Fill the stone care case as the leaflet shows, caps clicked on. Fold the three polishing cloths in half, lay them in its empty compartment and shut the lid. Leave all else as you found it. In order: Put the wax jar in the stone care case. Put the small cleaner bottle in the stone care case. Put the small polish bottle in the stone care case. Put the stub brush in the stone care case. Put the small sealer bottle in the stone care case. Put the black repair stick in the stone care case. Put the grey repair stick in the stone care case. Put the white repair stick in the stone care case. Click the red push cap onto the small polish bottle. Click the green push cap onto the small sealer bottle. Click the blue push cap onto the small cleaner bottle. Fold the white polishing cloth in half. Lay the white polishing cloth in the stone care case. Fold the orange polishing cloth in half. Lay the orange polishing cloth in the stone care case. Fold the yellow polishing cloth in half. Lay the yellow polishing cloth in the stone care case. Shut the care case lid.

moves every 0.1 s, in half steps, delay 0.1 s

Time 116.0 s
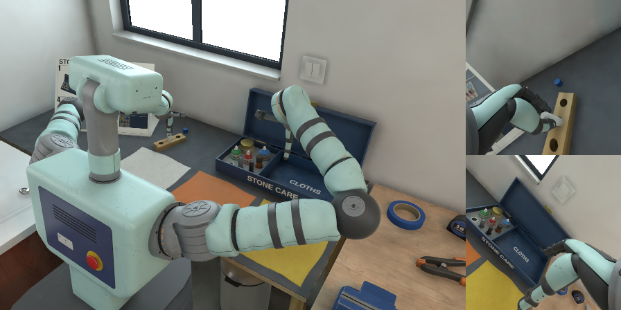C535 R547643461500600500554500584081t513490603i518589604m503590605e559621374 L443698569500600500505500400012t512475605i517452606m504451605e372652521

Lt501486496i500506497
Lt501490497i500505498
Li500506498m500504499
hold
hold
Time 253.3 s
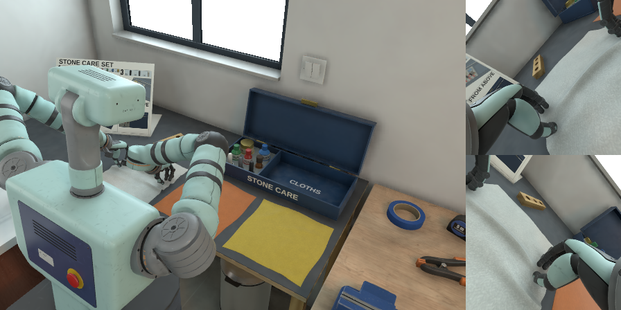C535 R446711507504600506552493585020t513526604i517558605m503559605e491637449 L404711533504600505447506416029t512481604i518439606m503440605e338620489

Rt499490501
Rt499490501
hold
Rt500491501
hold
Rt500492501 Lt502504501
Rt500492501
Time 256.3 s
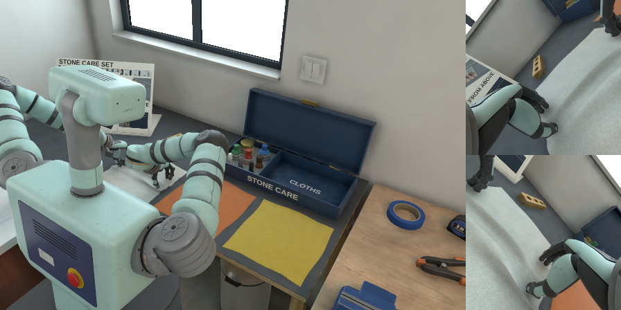C535 R445711505503600505552494585044t513511604i518567606m503567605e491636449 L404711533504600505447506416029t512481605i518439606m503440605e338620489

R500502498506500497500 L499498496506500497500
R502504498 L499500496
R502504498 Lt503504500
hold
R502502498t501500501 Lt503505500
hold
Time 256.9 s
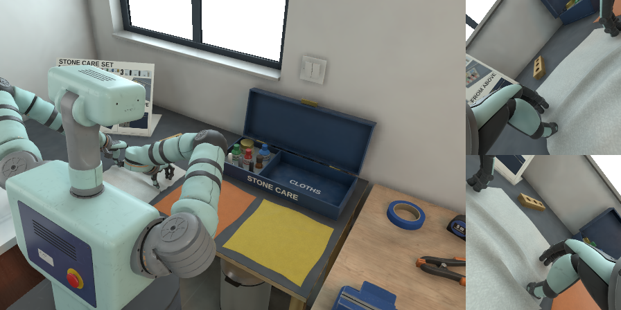C535 R445711505504600507552492585044t512511604i518567606m503568605e490636449 L404711533505600507447509416030t513482604i518439606m503440605e337621488

Rt501506501i500495500m500495500 Lt501498501i500506500m500505500
Rt501505500 Lt500497501
Ri500495500m500495500 Lt500496501i500506500m500505500
Rt501505500i500494500m500495500 Lt500495500i500506500m500505500
Ri500494500m500495500 Lt501494500i500506500m500505500
Ri500494500m500495500 L500498502t501493500i500506500m500505500
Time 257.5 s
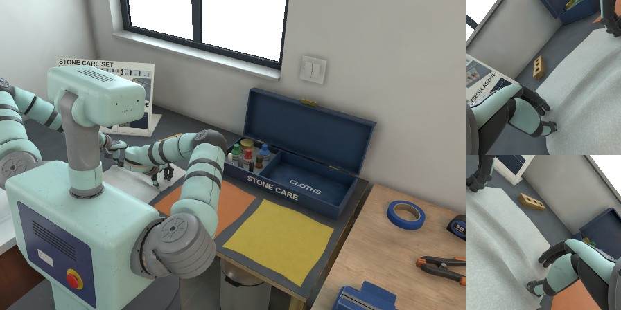C535 R445711505504600507552492585035t512513605i518560606m503561605e490636449 L404711532505600507447509416020t512479605i518447606m503446605e337621488

Rt500506500i500494500m500495500 Lt501497500i500507500m500506500
Ri500494500m500495500 Li500507500m500505500
Rt501502500i500493500m500495500 Lt500500499i500507499m500506500
R504502499i500493500m500495500 Li500508498m500506500
Ri500493500m500495500 L502500500m500506499
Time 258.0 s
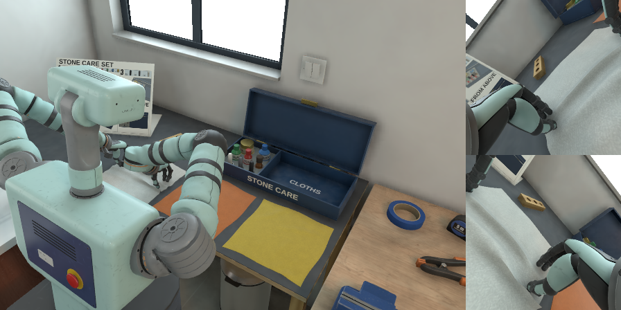C535 R445711505504600507552492585027t512513605i518551606m503553605e490636449 L404711533505600507447509416009t513477605i518457606m503454606e337621488

R502502500i500493500m500495500 Lm500506500
Ri500493499m500495500 Lt501491498i499503499m500503499
Ri500492498m500495500 Lt503476492i498512494m501507496
Rm500495500 Lt505463483i497520488m501510493
Rm500494500 Lt505466481i497522486m501511493
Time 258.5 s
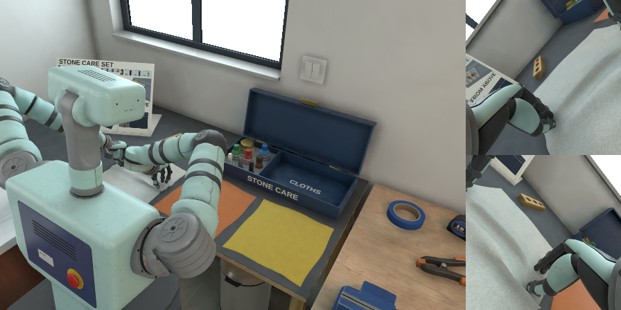C535 R445711505504600507552492585019t512512605i518541605m503546606e490636449 L404711533505600507447509416000t512469603i517463604m504463603e337621489

Rm500494500 L502498498t506469482
R502496498500500500500m500494500 L500496498i496522485m501510494
Rt501511499i500498499m500499499 Lt507472483m501511494
R500498498t501511499i500497499m500499499 Lt507471483
R499498496t500510499 L501496496t507471482m502512493
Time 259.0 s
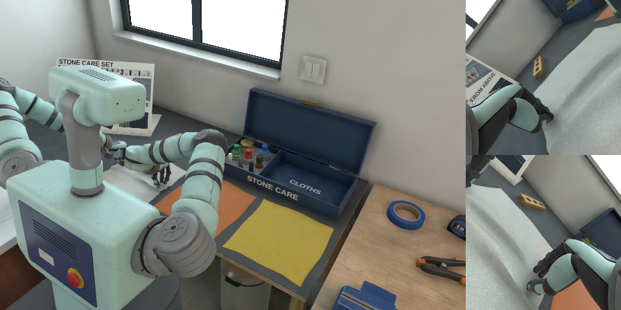C535 R445710505504600506552492585008t513517605i518537604m503539605e490636449 L404711533505600507447509416000t511463601i517466602m504463604e337621488

Rt500506499m500498499
Rt500505499i499498499 Lt507471482
Rt502518494i498490495m501493497
Rt504530486i496482488m501489494 Lm502511493
Rt504533482i496480485m501489493
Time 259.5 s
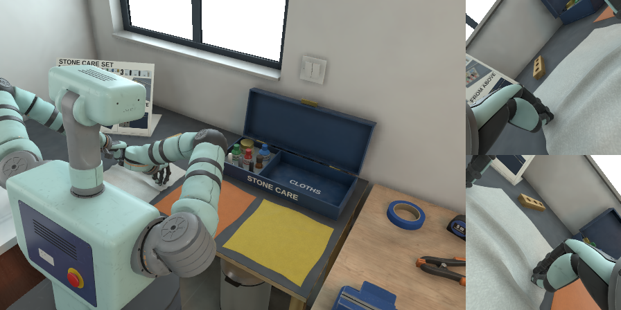C535 R445710505504600507552492585000t513529603i517535603m504535603e490636449 L404711533505600508447509416000t511463602i517466603m503464604e337621488

Rt505530483m501491494
Rt506529484i496481487
hold
Rt506527485
hold
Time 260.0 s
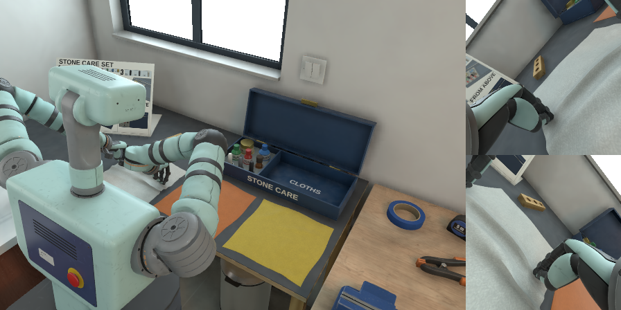C535 R445711505504600507552492585000t511535601i517533602m504535603e490636449 L404711533505600508447509416000t511463602i517465603m503463604e337621488

hold
hold
Rt507527484
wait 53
Li496520486
hold
hold
hold
hold
hold
hold
hold
hold
hold
hold
hold
hold
hold
hold
hold
hold
hold
hold
hold
hold
hold
hold
hold
hold
hold
hold
hold
hold
R502492498 L500490498
R502486498 L500484498
R499484496 L501482496e504490497
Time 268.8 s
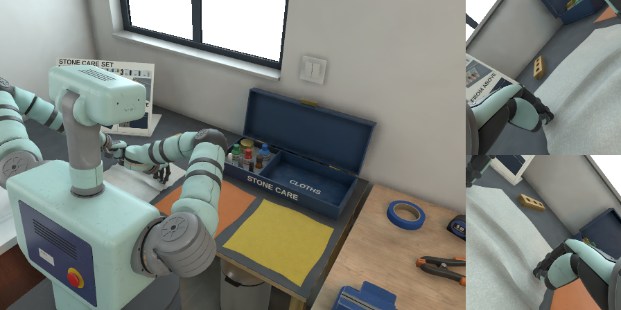C535 R445709505504600507552492585000t511535601i517533602m504535603e490635449 L404710533505600508447509416000t511463602i517465603m503463604e336621488

R499486496t506526485 L501484496t507472483i496520486e504486497
R502486498t505520491i498490493m501497497 L500482500t505480490i498511493m501504497
R503484495502500500500t503509499i500501500m500504500 L500482500t503492498i500501499m500499499
R503486495t501493503i502516504m499516503 L500484500t502508502i501486503m499488501
R503488493502502500500t501484502i502522503m499520503 L500484502502498500500t501516502i502482502m499484502
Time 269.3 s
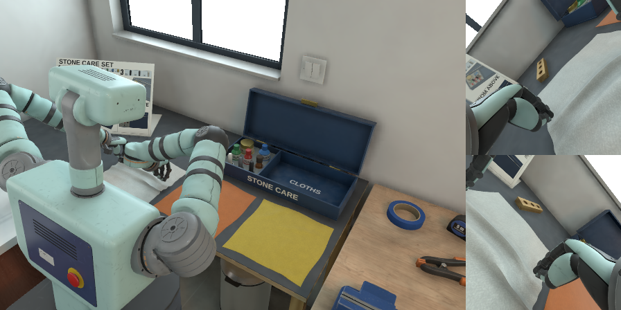C535 R445706505504600507552491585000t511535602i518540604m503540604e491633448 L404706533505600507447509416000t512463603i519459605m503459604e336619487

R501490496502502500500t500478502i502522502m498522503 Lt500521502i501481502m499476503
Rt500478500i500522500m500522500 Lt500522501i500478500m500479501
Rt500482500i499519499m501517499 Lt500520500i499480500m500481499
Rt501488500i499513499m502512499 Lt501513500i498486499m501488498
R501498496i499507500 Lm501493499
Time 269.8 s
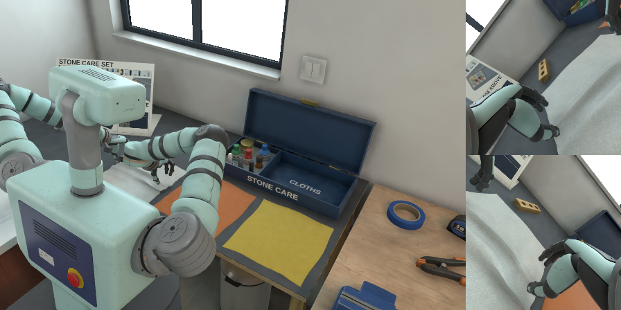C535 R445705505505600508552491585050t511508604i519571605m503570606e491632448 L404706534505600508448510415049t512492604i519430606m503430605e335619486

Rt501498501i499502500
Rt501500500
hold
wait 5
R500500498 L502500498
R500506498 L502504498
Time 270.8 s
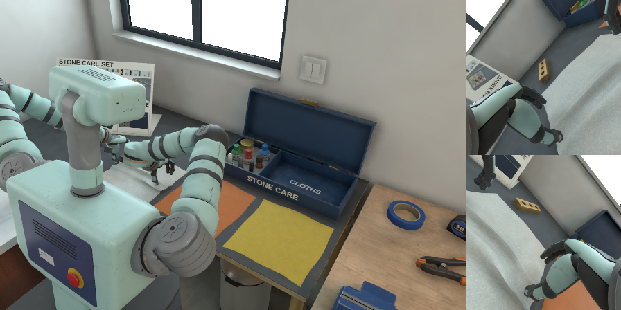C535 R445706505505600508552491585054t513506604i518573605m503573606e491632448 L404706534505600508447510415054t513494604i518427605m504427605e336619487

R502512498502500498500 L500510498
R502516498 L499514496
R499512496 L499512496
R499504496 L501504496
R502500498 L501498496
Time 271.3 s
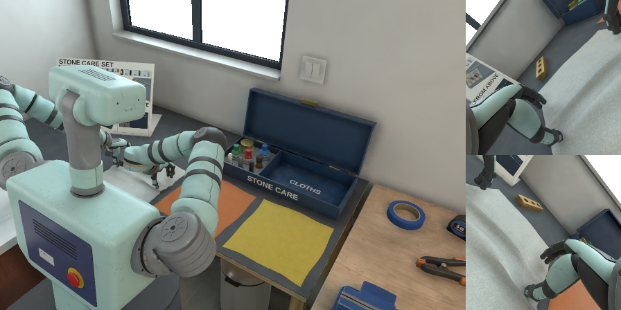C535 R445710505506599509552490585054t513506604i518573605m503573606e489634449 L404710534505600508448510415054t513494604i518427605m504427605e338620488

hold
hold
L500498498
R500498498
R500500498
R501502496 L500498498
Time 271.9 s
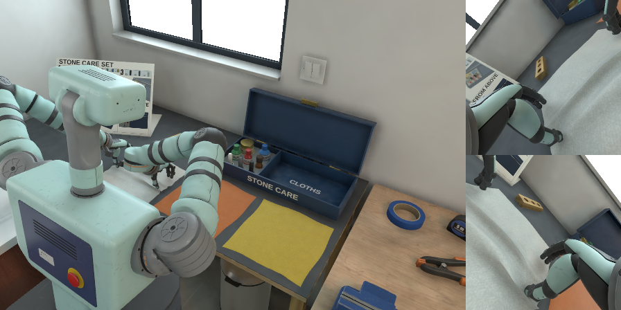C535 R446710505506599509552490585054t513506604i518573605m503573606e489635449 L404710534505600508448510415054t513494604i518427605m504427605e338620488

R501502496 L502500498
R502502498 L501500496
hold
L500500498
L500502500
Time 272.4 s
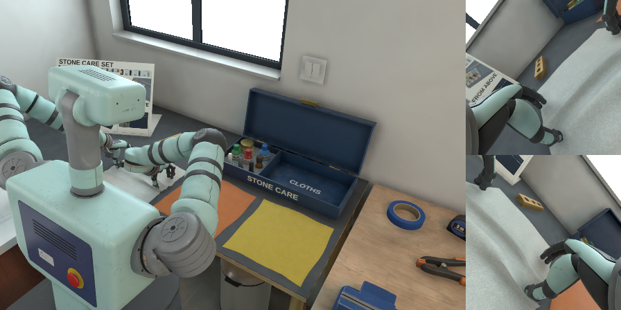C535 R446710505505599508552490585054t513506604i518573605m503573606e490635449 L404711534505600508448510415054t513494604i518427605m504427605e339620489

hold
Rt499502501i500497500m500498500 Lt500497500i500503500m500502500
R500500498t500506500 Lt500493500i500504500
Rt500502500i500498500 Lt500497500i500502500
Rt500506500i500497500m500498500 Lt500491500i500504500m500502500
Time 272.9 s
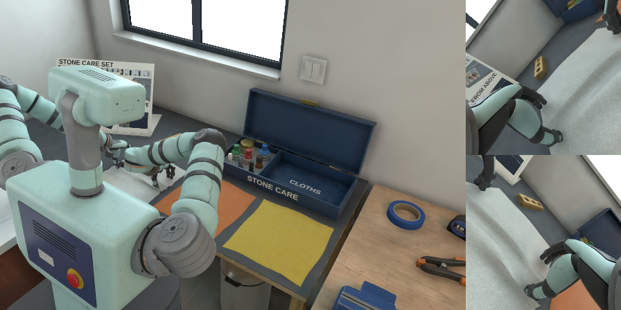C535 R445710505505600508552490585051t513508604i518570605m503571606e489635449 L404711533505600508448509415052t513494604i518430605m504429605e339620489

Rt500513499i500492499m500495499 Lt501483498i500509499m500505499
R502502500t500503500i500499500m500499500 L500498500t500497500i500501500m500501500
Rt501512499i500494499m500496499 Lt501487499i500507499m500505500
Rt500499500i500503500m500501500 L502498500t500505501i500496501m500500501
Ri500500501m500498500 Lt499502500i500499500m500502500
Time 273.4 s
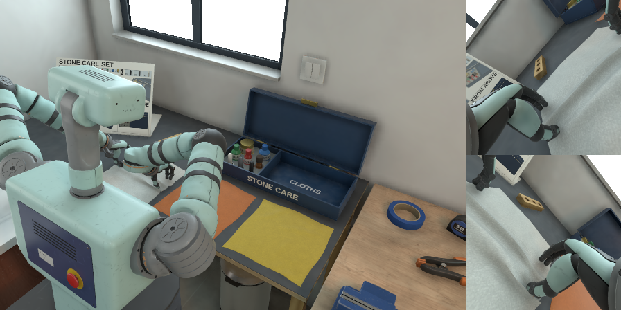C535 R445711505505600508552490585042t512512604i518565605m503567605e489635449 L404711534505600508448509415038t513485604i518436605m504433605e339620489

Rt500501500i500502500 L500500498
Rt500503500i500498500m500497500 L500500498t500500501i500502500m500503500
Rt500505500i500497500m500499500 Lt500496500i500504500m500501500
Rt501515498i500491499m500496499 Lt500499500i500502500m500502500
Rt500502500i500499500m500499500 Lt500494500i500504500m500502500
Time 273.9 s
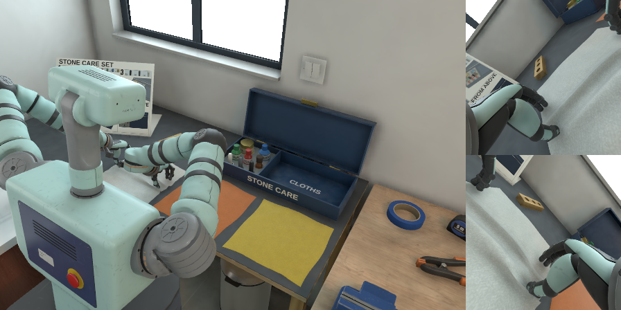C535 R445711505505600508552490585040t513512604i518564605m503566605e489635449 L404711534505600508448509415037t513485604i518436605m504435605e339620489

Rt501512498i500494499m500495499 L500498500t500498500i500501500
Rt500498501i500502501m500499501 Lt500497500i500503500m500501500
Rt500504500i500497500m500499500 Lt501489498i500507498m500503499
R502500500t501514497i500490498m500496499 Lt500498500i500501500m500501500
Rt500501500i500498500m500499500 Lt501487498i500507499m500504500
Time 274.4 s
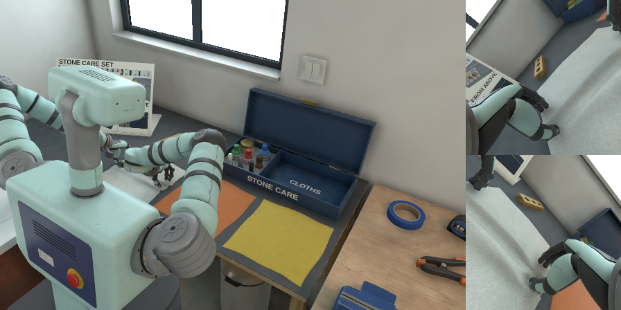C535 R445711505505599509552490585030t513519604i518560605m503562605e489635449 L404711534505600508448509415029t513481604i518442604m504438605e339620489

Rt501511498i500494499m500496499 L502498498t499502501i500497501m500501501
Rt499495502i500504501m500499501 Lt500495500i500503500m500501500
R501500496t500497501i500501500m500500501 Lt501486497i500508498m500505499
Rt500502500i500497500m500499500 L500500498t500499500i500502500m500504500
Rt499497501i500500501m500497500 Lt500494499i500503500m500503500
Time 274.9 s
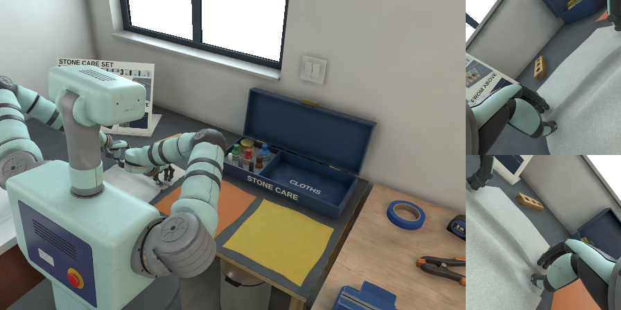C535 R446711505506599509552490585020t514526603i518556605m503560605e489636449 L404711534505600508448509415016t513473603i518447604m504442605e339620489

Rt500503499i500497499m500497499 Lt499506502i500496502
Rt499496501i500502500m500499500 Li500497501
R500502498t499500500i500497499 L500498498t499504501i500499500m500502500
Rt500509498i499492499m500497500 L500500498t500501500i500503499m500501500
Rt499497501i500501500m500499500 Lt500496499i500506498m500502499
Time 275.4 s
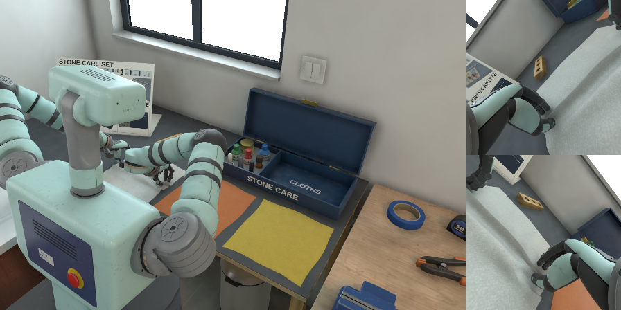C535 R446711505506599509552490585016t513527603i518553604m503557605e489636449 L405711534505600508448510415016t513473603i518445605m504444605e339620489

R502500498t501509498i500496499m500496499 Lt500503501i500501500m499500500
Rt501515495i500492497m500494498 Lt500497500i500502500m500501500
R502502500t501514495i500491497 Lt500492498i500504499m500503499
Rt501509497m500496499 Lt501489497i500507498m500505499
Rt500502500i500498500m500499501 Lt499505501i500497501m500500501
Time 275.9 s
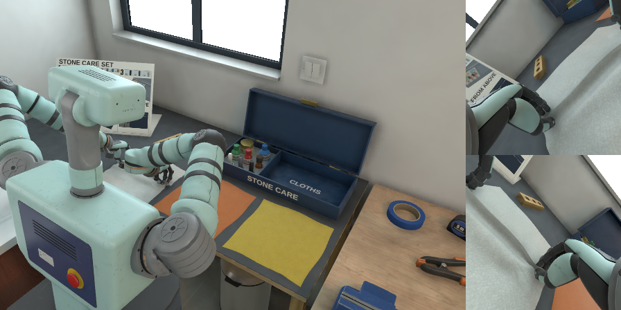C535 R446712505506599509552490585000t514536601i518547603m504550603e489636449 L404711534505600508448509415008t513469603i518450604m504447604e339620489

R502498498t500499501i500499500m500501501 Lt499511503i500494502
Rt500497501i500500501 Lt498514503i500493502
R502500498t500496502m500501501 L499500496t499513502i500497500
Rt499495502i500501501m500501501 Lt499513502
R499502496t499495502i500502501m500501501 Lt499513503
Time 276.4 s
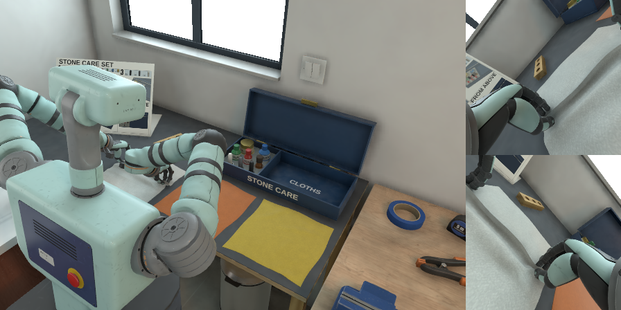C535 R446712505506599509552490585001t514535602i518548604m503551604e489636449 L405711534505600509447510415013t513471603i518445605m504446605e339620489

L497500496t499514503
hold
Rt499494502 Lt499515502
R500500498i500502501 L497502494
Lt499515502
Lt499516502
hold
Lt499517502
Lt499508502i500501501m500502500
Rt499494502i500502500 L497500494t500501500i500501500m500502499
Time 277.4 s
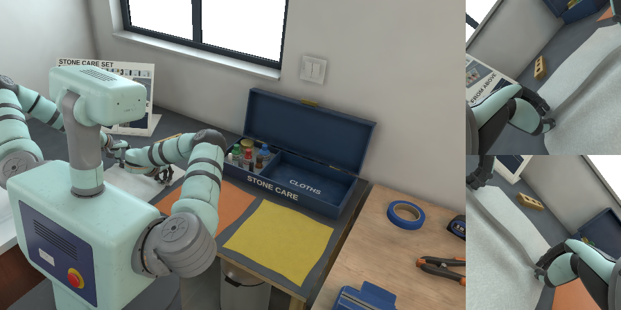C535 R446712505506599509552489585002t513535602i518548605m503551605e489636449 L405711534505600508448510415015t513473604i518445605m504446606e339620489

Rt499493502i500503500 Lt501491497i500507498m500505498
R499500496t499492502i500504500 Lt500501500i500503499m500501499
Rt499491503i500503501m500501501 Lt501493498i500507498m500503499
Rt499490503m500501501 Lt501487495i499509497m500504498
Rt500495502i500499500m500498500 Lt499504502i500498501m500500501
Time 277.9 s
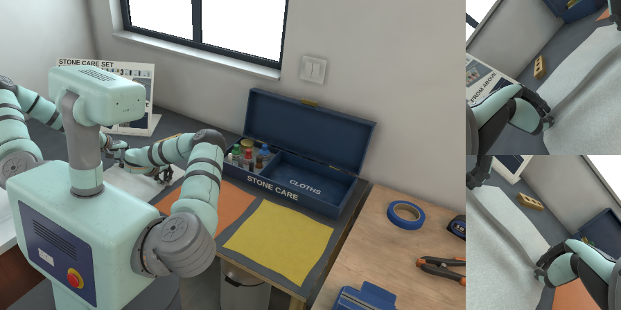C535 R446711505506599509552489585006t513534603i518552606m503551605e489636449 L404712534505600508448510415002t514466602i518453603m504451604e339620489

Rt500499502i500494500m500495500 Lt499504503i500499502m500502502
Lt499508503i500494502
Rt500500501i500495500m500495500 L499500496m500504501
Rt499501501i500494500m500494500 Lm500506500
Rt499502500i500493499 Lm500506499
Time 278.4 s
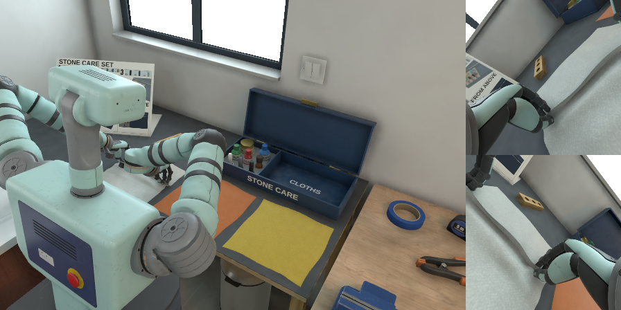C535 R446711505506599509552489585000t513535604i518547606m503548606e489636449 L405711534505599509447510415006t513469604i517448605m503452606e339620489

R501502496t499503500i500492498m500499499 Lt500496499i500504499m500503498
Rt499505500i500492498 Lt502481492i500514495m500508495
Rt501514494i498488495m500493496 L497500496t504469483i499522490m501511493
Rt503526485i497478489m501487494 Lt505469481i499521489m501511494
R502502498t505536475i496470483m501483492
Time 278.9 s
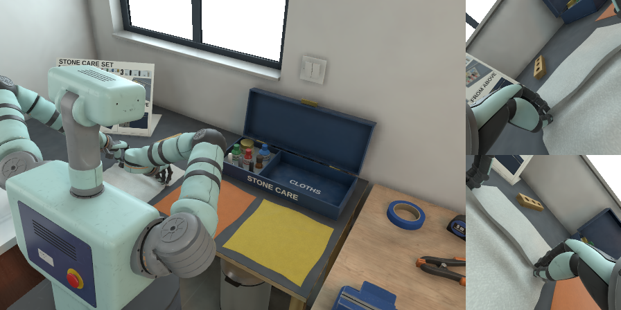C535 R445711505506599509552489585000t513536605i518545606m503544605e489636449 L404712534505600508448510415000t513465602i518453604m505455605e339620489

Lm499512493
Lt507467480m499514493
L502500498
Rt506534477 Li499517491
Lt508466479i499518490m502514492
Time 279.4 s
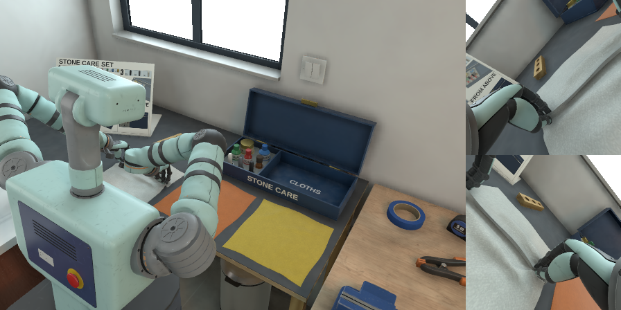C535 R446711505506599509552490585000t513537604i518543606m504543605e489636449 L405712534505600508448510415000t510465603i517456603m501456605e340620489

Li499518490m504514493
hold
hold
R502492500 L500490498
R502480500 L500478498
R502466498 L500464498t507467479i499518490
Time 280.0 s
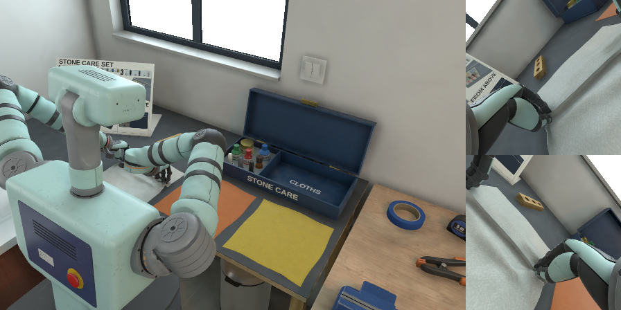C535 R446710505506599509552490585000t513537604i518543606m504543605e489634449 L405711534505600508448510415000t511465603i518456603m502456605e338620488

R502456498 L497454496
R502454498498500500500 L497450494
R500452500 L497452496
R500452500 L498452498498502500500
R500454500500502500500 L496452499
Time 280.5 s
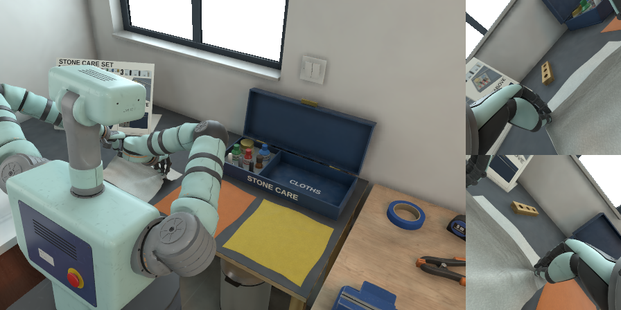C535 R446699506505600508552490585000t513537604i518543606m504543605e490626447 L404699534505600508447510415000t511465603i517456603m502456605e330620483

R498454500 L496454499500500500500
R496454501 L493454497i499519490
R494454501 L491452497m503514492
R494454499 L491452497
R494454499e497486494 L492452499
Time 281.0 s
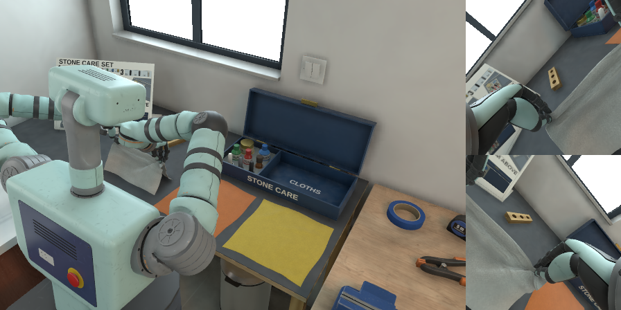C535 R444687507505600508553490584000t513537604i518543606m504543605e489619445 L402686534505600508447509416000t511465603i518457603m502457605e321631479

R494456501 L490454500
R494460501 L492460499
R494466499 L494466499
R498476498 L496474499
R500482498 L497482496
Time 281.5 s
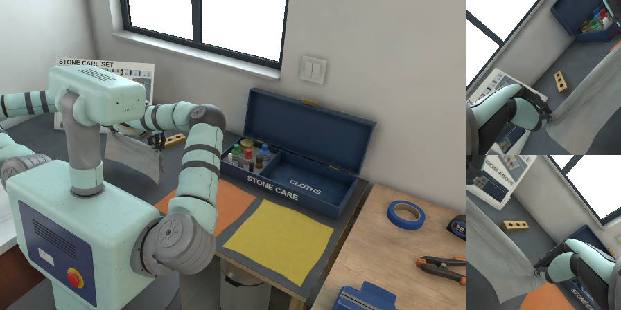C535 R442676507505600508553491584000t513537604i518543606m504543605e488615444 L400676534505600507447509416000t511465603i518457603m502457605e319635477

L497488496
hold
hold
R500496498
hold
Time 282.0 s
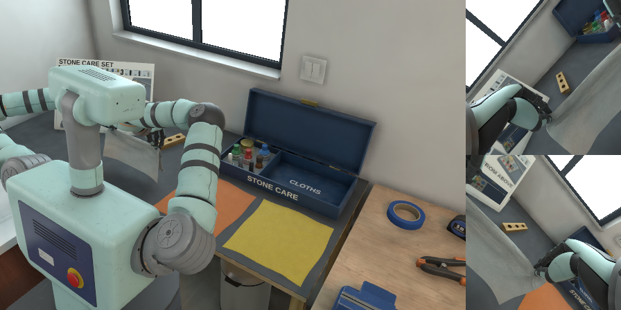C535 R442675507505600508553491584000t513537604i518543606m504543605e488614444 L400675534505600508447509416000t511465603i518457603m502457605e319635477

hold
R501498496
hold
hold
hold
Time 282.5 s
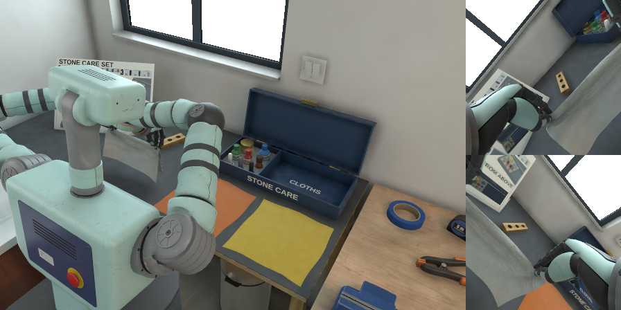C535 R442675508505600508553491584000t513537604i518543606m504543605e488614444 L400675534505600507447509416000t511465603i518457603m502457605e319635477

hold
hold
hold
hold
hold
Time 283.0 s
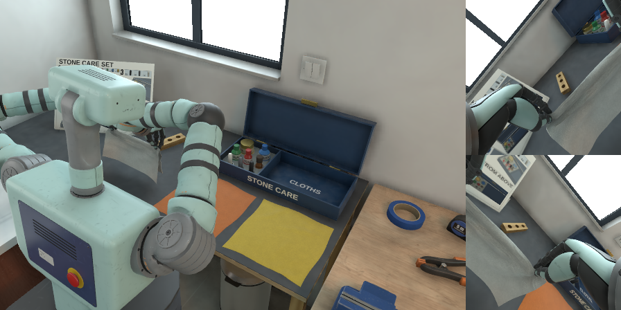C535 R442675508505600508553491584000t513537604i518543606m504543605e488614444 L400675534505600507447509416000t511465603i518457603m502457605e319635477

hold
hold
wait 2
Re511526508
Re521546515
Re517554516
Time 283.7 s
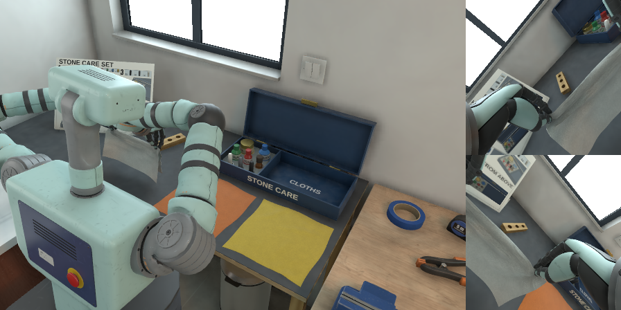C535 R442675507505600508553491584000t513537604i518543606m504543605e490619445 L400675534505600507447509416000t511465603i518457603m502457605e319636477

Re514542510
hold
hold
hold
B500496500
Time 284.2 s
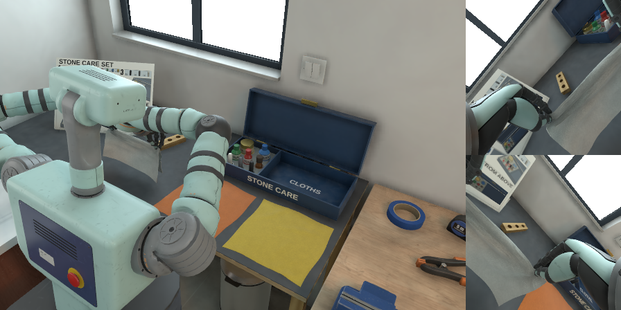C535 R442675508505600508553491584000t513537604i518543606m504543605e492624447 L400675534505600508447509416000t511465603i518457603m502457605e319636477

B499487500
B498476500
B497464500
B496454500
B496446501
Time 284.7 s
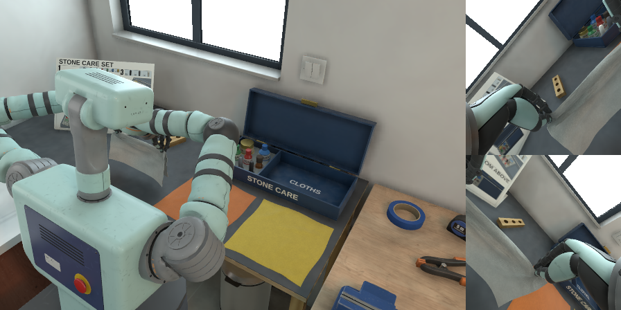C535 R452675500506600508553491584000t513537604i518543606m504543605e505624437 L409675527505600507447509416000t511465603i518457603m502457605e332635468

B496441501
B495438500
B495438500
B495441500
B496446500
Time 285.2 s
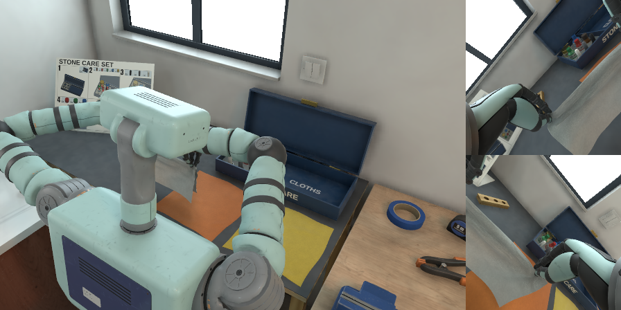C535 R479675480505600508553491584000t513537604i518543606m504543605e531624417 L436675506505600508447509416000t511465603i518457603m502457605e358636447

B496454500
B497464501
B498475500
B499487500
hold
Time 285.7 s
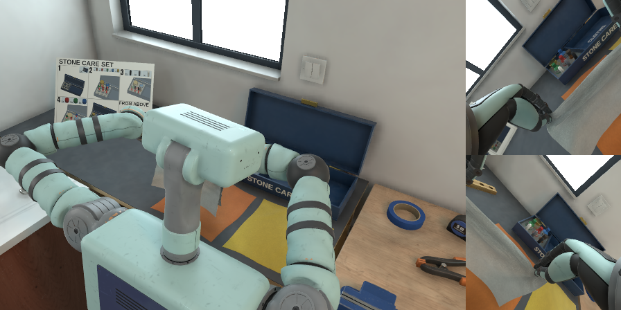C535 R496675467505600508553491584000t513537604i518543606m504543605e545624406 L453674493505600508447509415000t511465603i518457603m502457605e372636436

hold
hold
hold
hold
hold
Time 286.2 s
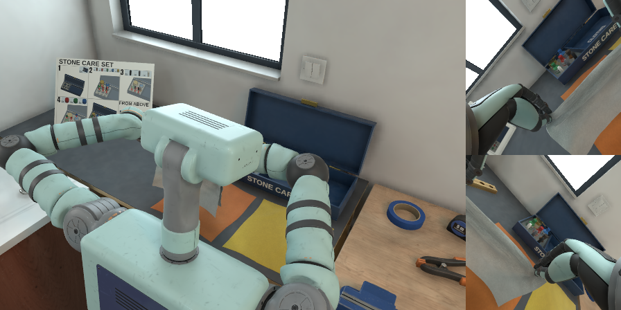C535 R495675468505600508553491584000t513537604i518543606m504543605e545624406 L452675494505600507447509415000t511465603i518457603m502457605e372636437

hold
hold
hold
hold
hold
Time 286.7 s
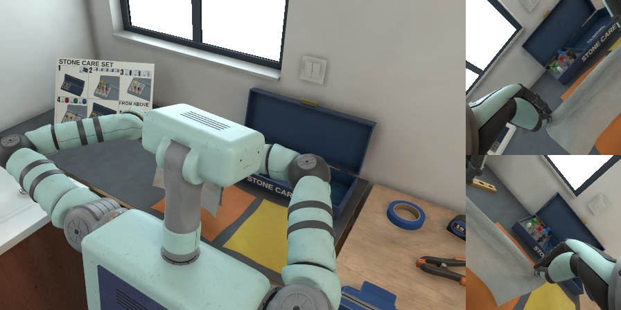C535 R495675467505600508553491584000t513537604i518543606m504543605e545624406 L452675494505600507447509415000t511465603i518457603m502457605e372636437

hold
hold
hold
hold
hold
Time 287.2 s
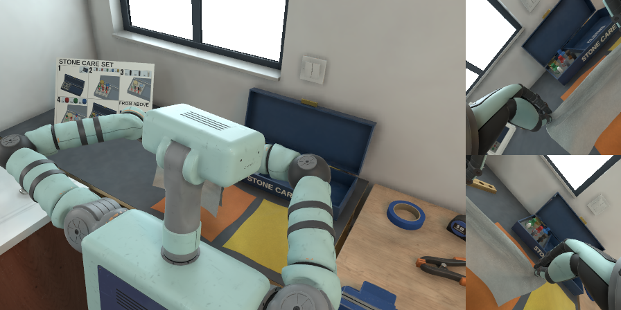C535 R495675467505600508553491584000t513537604i518543606m504543605e545624406 L452675494505600507447509415000t511465603i518457603m502457605e372636437

hold
L501496496
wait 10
R501494496 L499494496
Re500504502 Le500512502
Re501508504 L499494496e501526504
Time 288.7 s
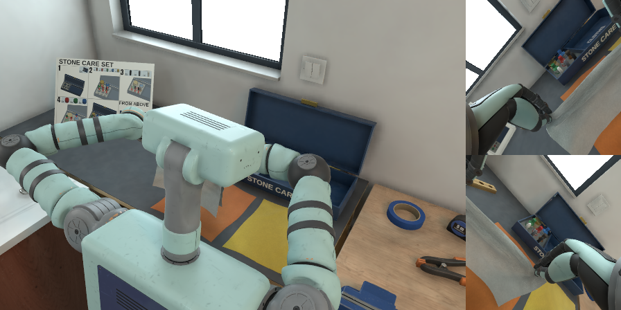C535 R495675467505600508553491584000t513537604i518543606m504543605e545624407 L452675494505600508447509415000t511465603i518457603m502457605e372636437

Re501512504 Le501540506
Re503514506 Le503544508
Re503516506 Le505546509
Re501514506 L502496498e506542511
R501496496e501512504 Le505532509
